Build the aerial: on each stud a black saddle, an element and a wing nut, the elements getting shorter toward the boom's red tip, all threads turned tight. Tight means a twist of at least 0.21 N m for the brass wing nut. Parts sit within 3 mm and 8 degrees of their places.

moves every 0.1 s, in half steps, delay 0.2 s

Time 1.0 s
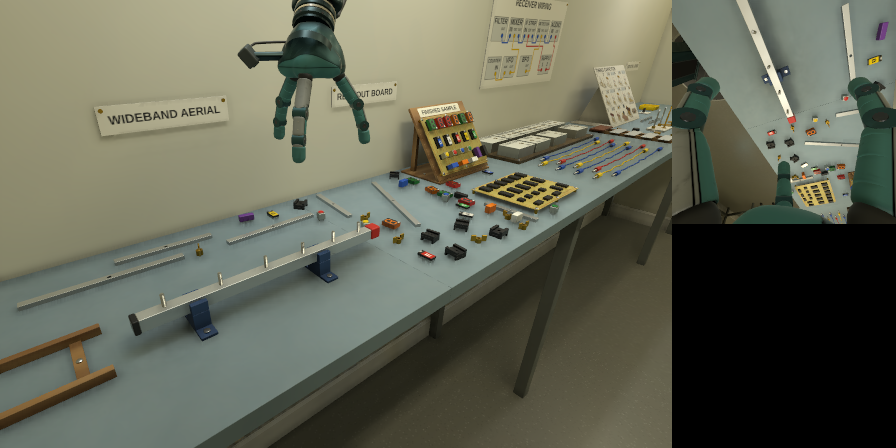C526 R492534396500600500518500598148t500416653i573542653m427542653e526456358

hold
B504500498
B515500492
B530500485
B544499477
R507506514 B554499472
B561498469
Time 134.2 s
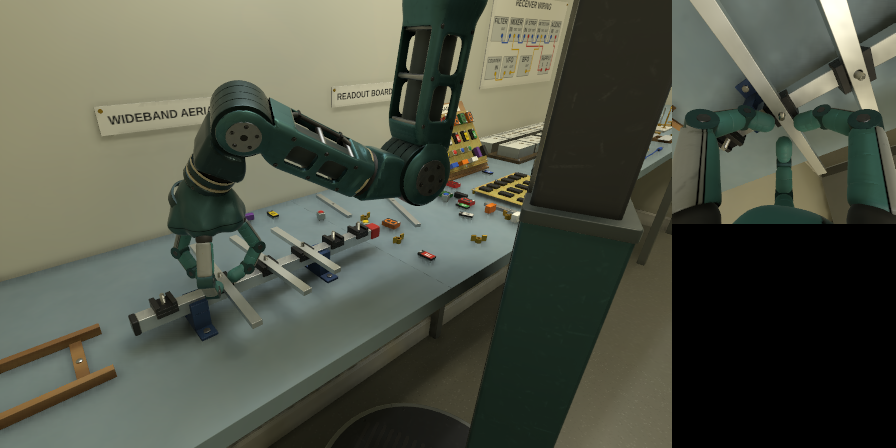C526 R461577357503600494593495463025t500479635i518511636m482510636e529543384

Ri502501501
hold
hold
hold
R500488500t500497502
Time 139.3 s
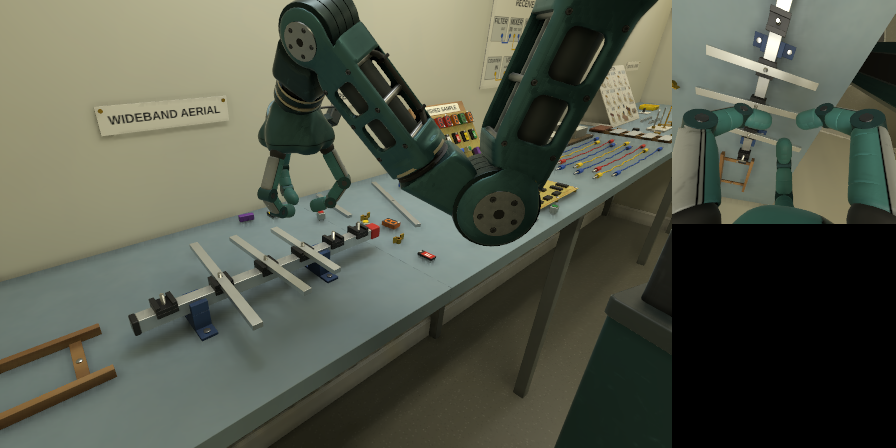C526 R488554372499600500549501413030t500477637i520512637m480512637e545541352

hold
hold
hold
hold
hold
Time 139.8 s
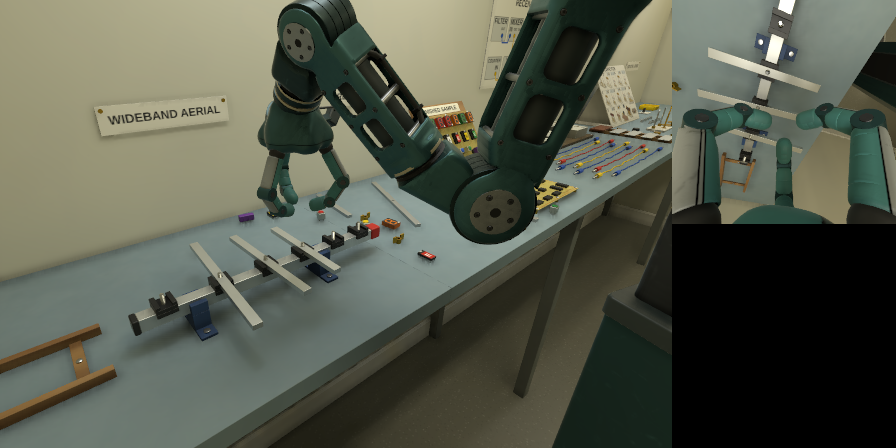C526 R488554373500600500549500413030t500477637i520512637m480512637e545541352

hold
R503504512500502500500t500499500i501500500m499501500
R504510530500506500500
R505518555500508500500
R506522573500510500500
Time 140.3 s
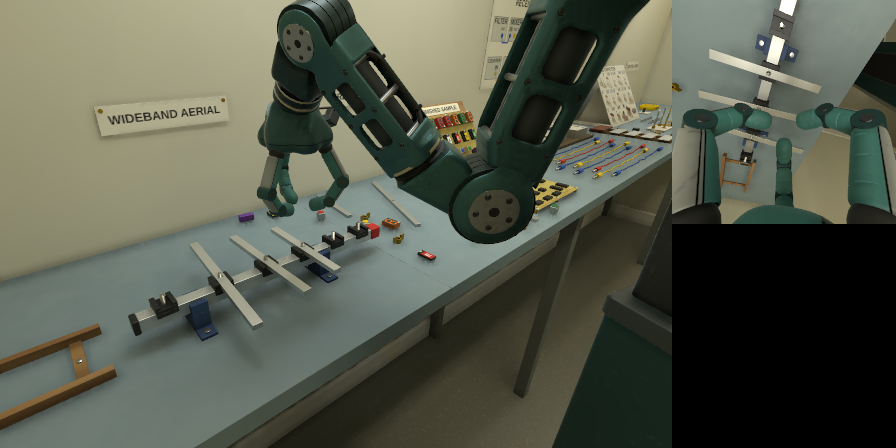C526 R488555374500600500549500413030t500476637i520512637m480512637e545541353

R510528588500514500500
R510530597500516500500
R511532600502516501500
R510532602502516501500
R510532602502516501500
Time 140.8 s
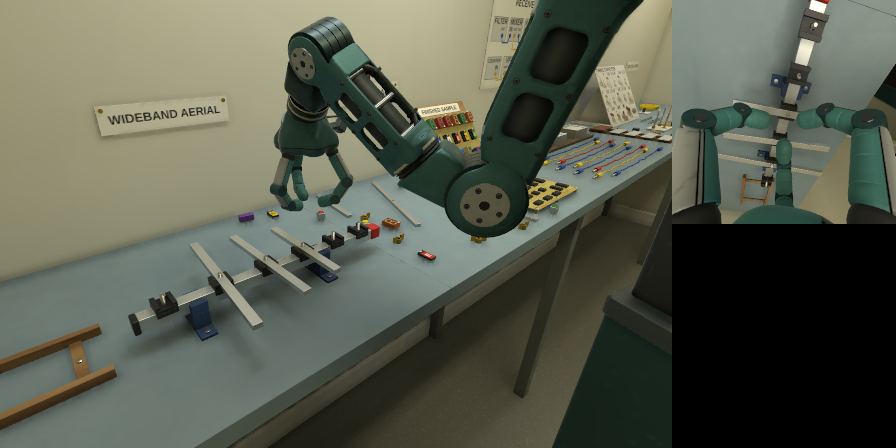C526 R490561393500600499539499408032t500476637i521512637m479512637e547541357

R510532602502516501500
R510532602503516499500
R510532602503516499500
R511530600502516501500
R509530599502516501500
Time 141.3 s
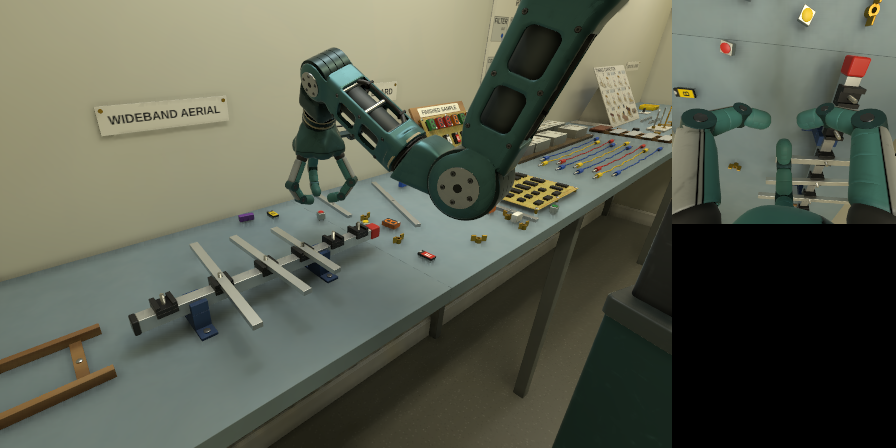C526 R493570420500600499526499403032t500476637i521512637m479512637e544539366

R508532601502516501500
R509532599502516501500
R509528590502514501500
R508524574503512499500
R504518553503508499500
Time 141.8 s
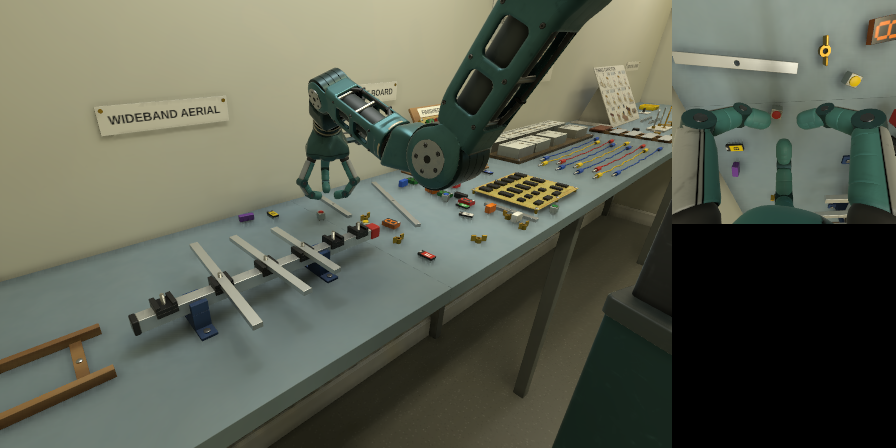C526 R496578446500600499511499401032t500476637i521512637m479512637e539534379

R503512532502504501500
R500506515502502501500
hold
hold
hold
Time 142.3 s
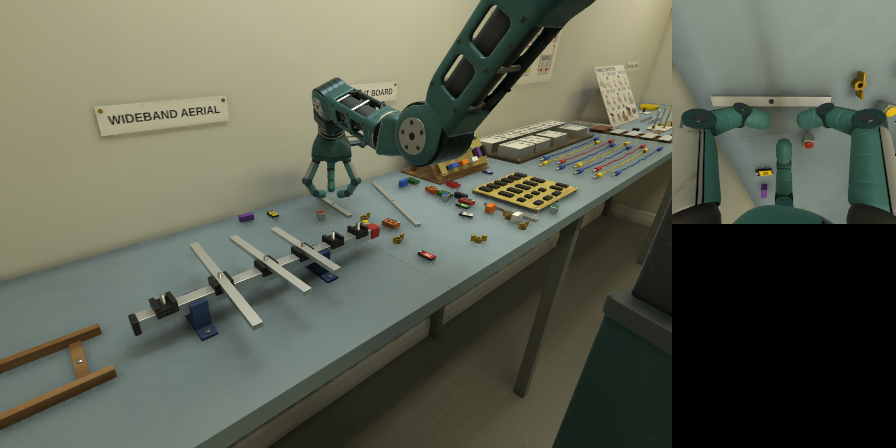C526 R497583458500600500505500400032t500476637i521512637m479512637e537529388

R513504506
R522510510
R524516511500502500500
R518522508
R510530507
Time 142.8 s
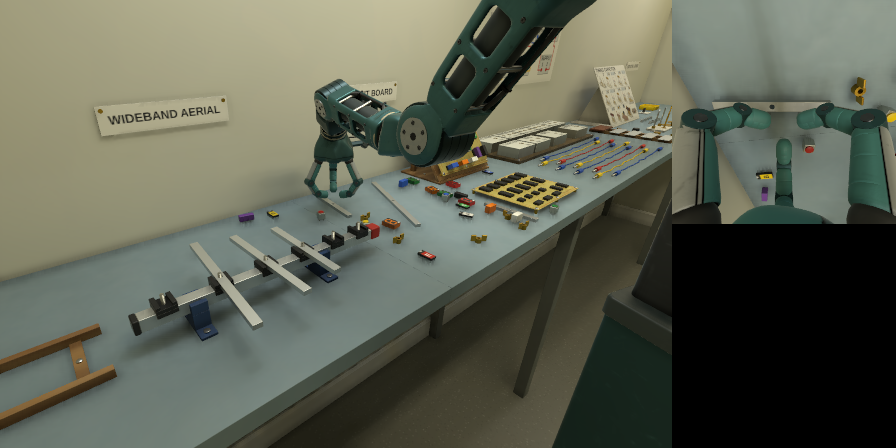C526 R499583459500600500505500400032t500476637i521512637m479512637e538529388

R502538501
R498532499
R500524500
R500514500
R500506500
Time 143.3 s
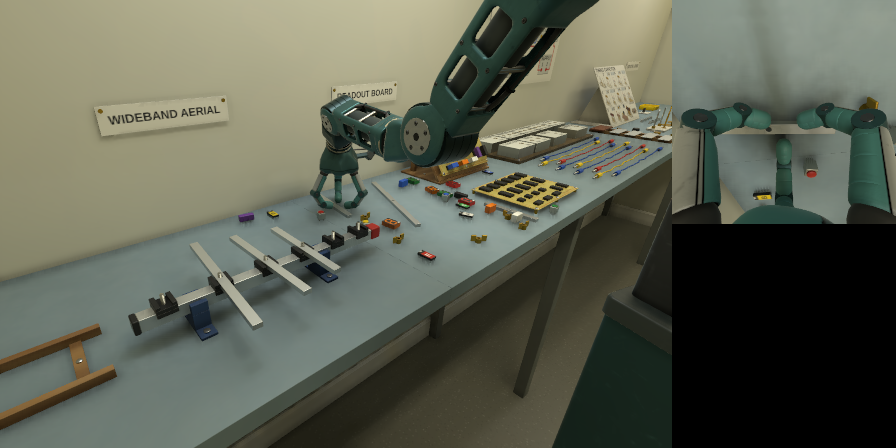C526 R501591460500600500504500400032t500476637i521512637m479512637e539530388

R500504500
hold
Rt500503500i498499500m502499500
Rt500509500i493496500m507496500
Rt500501499i498499499m502499499
Rt500504498i494497497m506496497
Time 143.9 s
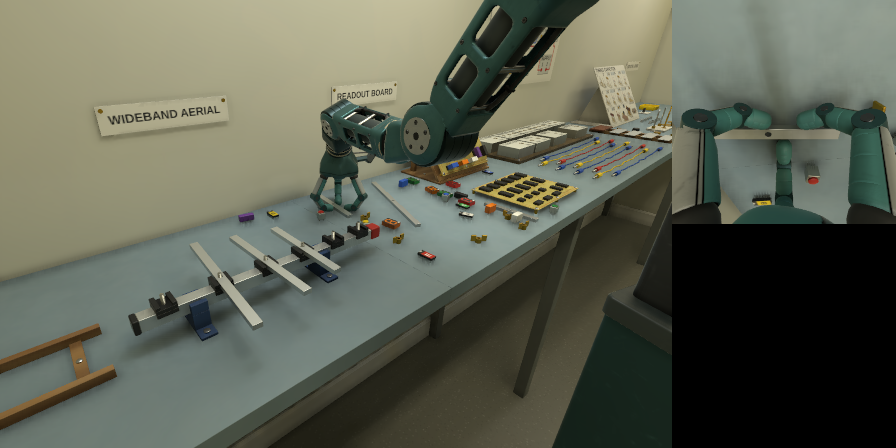C526 R501593461500600500504500400031t500476636i520512636m479512636e538530388

Rt500506496i491495494m510494494
Rt500508496i489494493m511494493
hold
R500496500i493496495
R498488499
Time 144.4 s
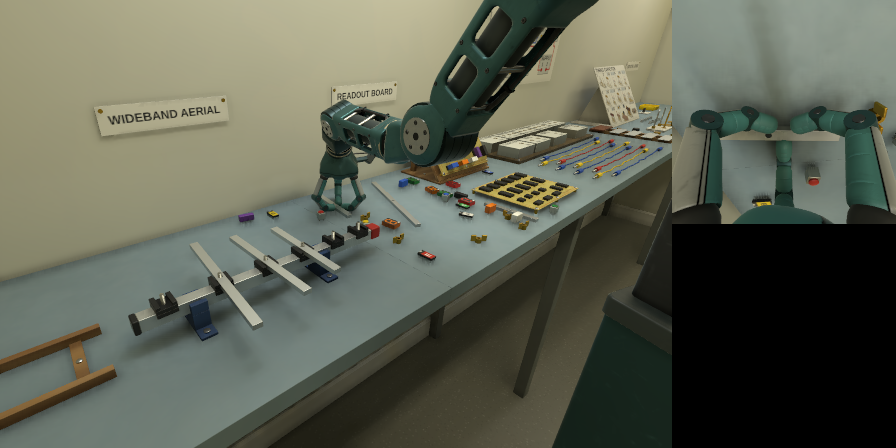C526 R501593461500600500504500400017t500484634i514508634m483510635e538530388

R498476499
R500466500
R502458501
R502456501
R500470500
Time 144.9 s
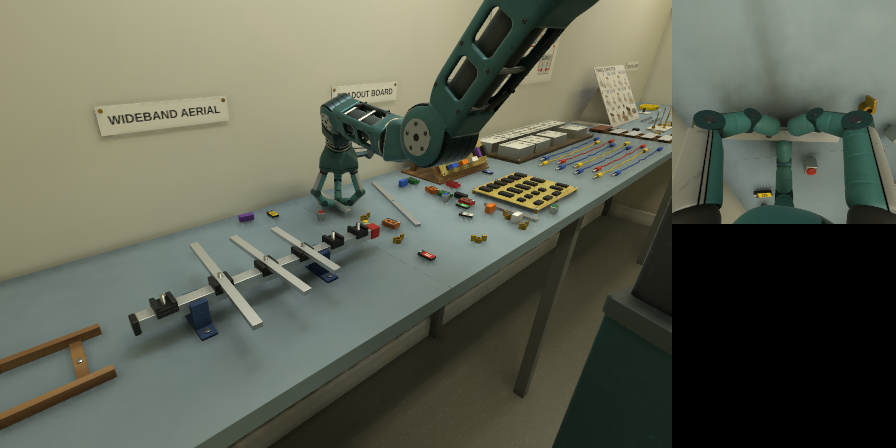C526 R501589460500600500504500400015t500486633i512507633m483510636e539530388

hold
hold
hold
R501488489
R501476474500498500500
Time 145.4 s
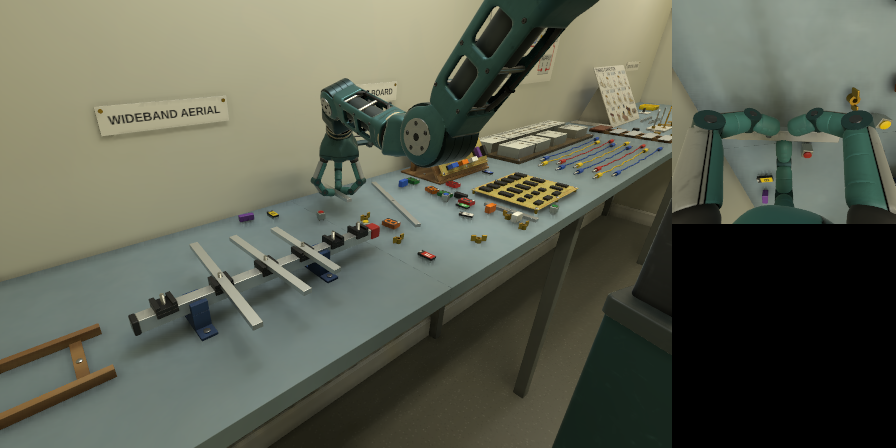C526 R501583460500600500504500400015t500486633i512507633m483510636e539530388

R502470448
R502472424498496499500
R504474405498496499500
R505474394500496500500
R506474388500496500500
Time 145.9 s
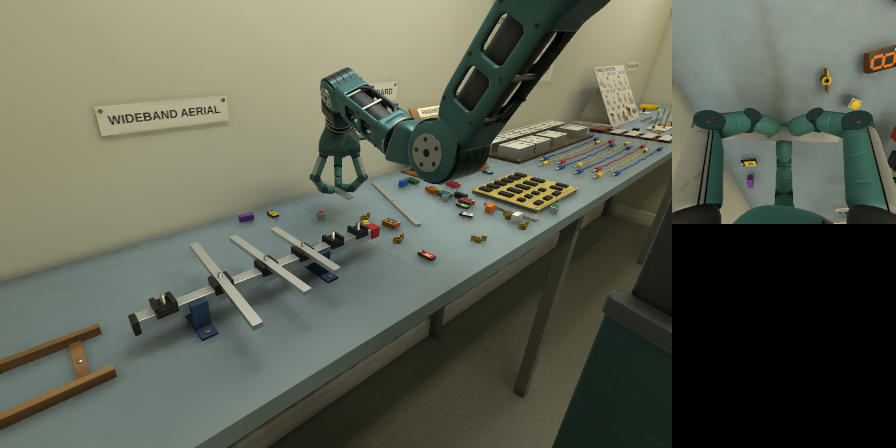C526 R501577448500600500506500400015t500486633i512507633m483510636e541534381

R504476387498494499500
R505484385498494504500
R505490385501496507500
R505494384502496510500
R506494388500496509500
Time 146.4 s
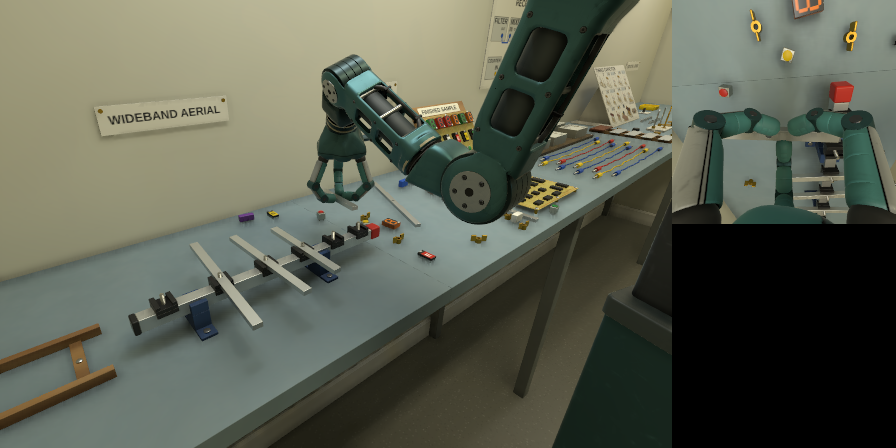C526 R503571419498600501510501401015t500486633i512507633m483510636e549540364

R505502403501496507500
R504510425499496506500
R502518453
R500518476
R500512491500500500500
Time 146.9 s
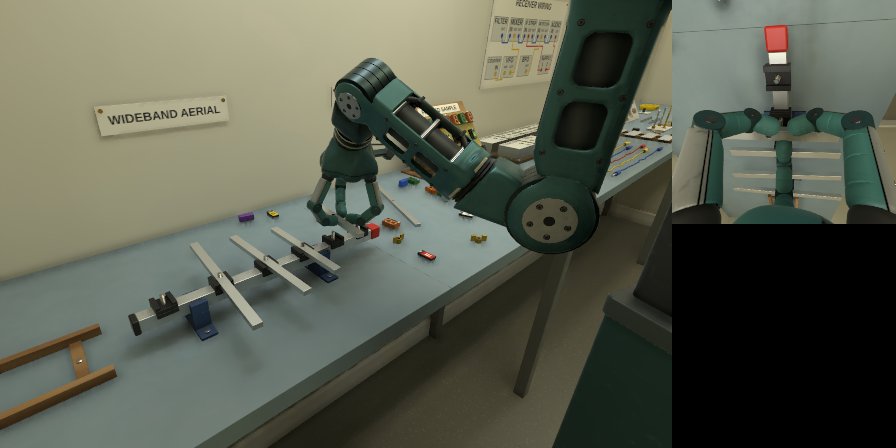C526 R504571395491600503514504401015t500486633i512507633m483510636e564543350

R499506497
hold
hold
R499504502498498499500
R499508502
R500510500500498500500
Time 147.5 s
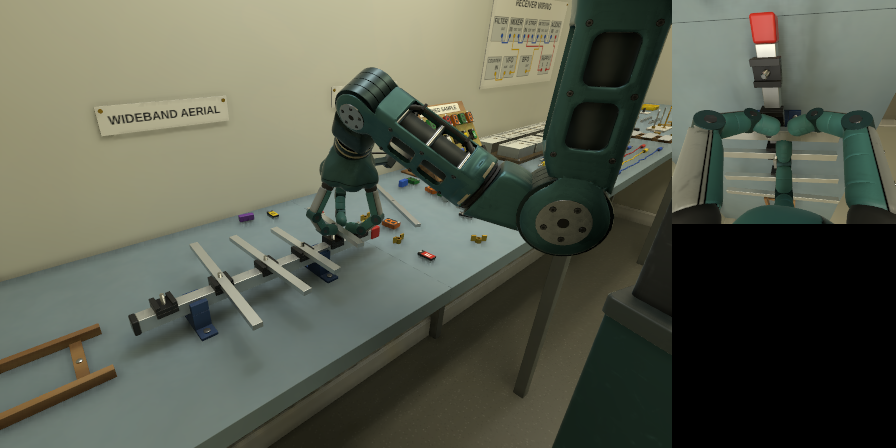C526 R504573393491600503514504401015t500486633i512507633m483510636e566543349

R500510500
R500508500
R500506500
hold
hold
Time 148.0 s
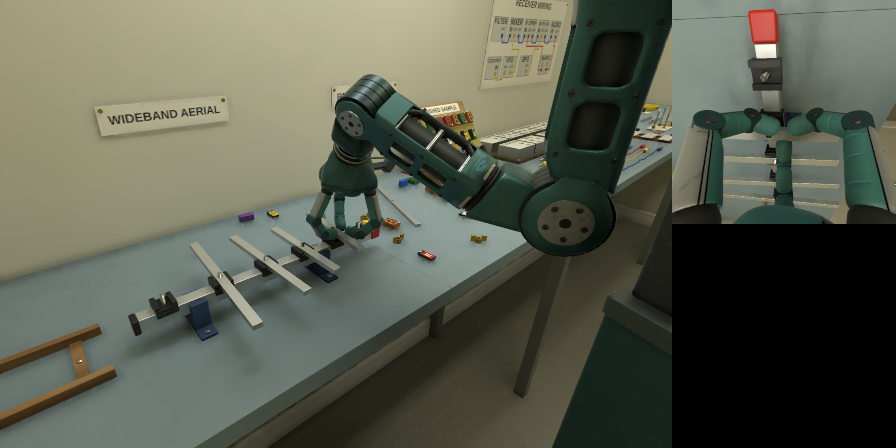C526 R503576393491600502515504401015t500486633i512507633m483510636e567543349

hold
R500500500493498492500
R499502502486498487500
R497504501487496490500
R498506499
R500504500500502500500
